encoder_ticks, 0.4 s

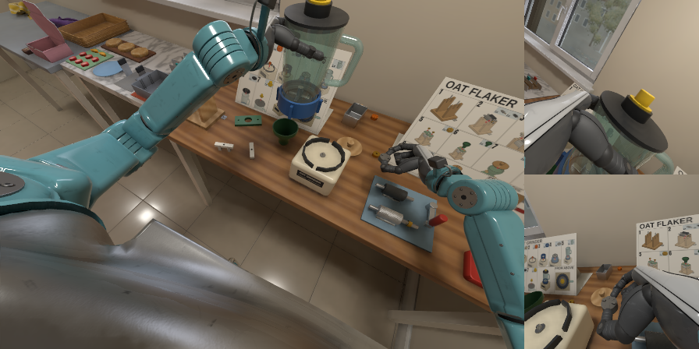R joints 33 28 -28 95 43 -47 56, 588 -118 154, 15 75 -64, 98 -20 0, 13, tips 17 27 107, 19 65 108, 6 45 63. L joints 48 37 -31 123 16 -67 119, 591 156 401, 63 -73 -28, -76 -65 0, 96, tips 13 14 122, 19 -110 121, 2 -109 125. Torso joints 330. Base. Camera 125 32 593, 50 25 -83, 45 -90 0
2421,2363,1726,3133,2536,1515,2690,13,17,27,107,19,65,108,6,45,63,2593,2469,1699,3448,2230,1288,3400,96,13,14,122,19,-110,121,2,-109,125,330,0,0,2048

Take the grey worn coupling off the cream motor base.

2381,2466,1784,3107,2611,1573,2672,0,18,40,100,21,50,101,6,45,62,2595,2470,1701,3452,2231,1285,3402,93,16,-14,125,19,-77,126,5,-82,126,329,0,0,2048
